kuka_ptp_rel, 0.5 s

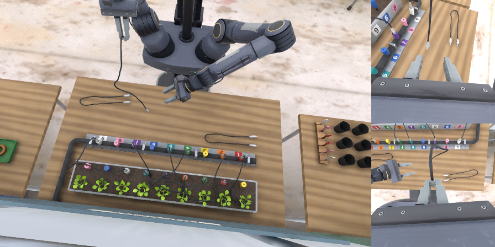R joints -17 -8 15 83 -24 94 19, 353 -200 1326, 37 4 -93, 8 -100 -1, 10. L joints 19 40 47 121 -14 9 -49, 411 -57 1008, 19 -76 -62, -97 -25 0, 43. Torso joints 541. Base. Camera 891 38 1957, -35 1 -94, -10 99 5

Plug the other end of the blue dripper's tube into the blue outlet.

R: GRIP(0.0)
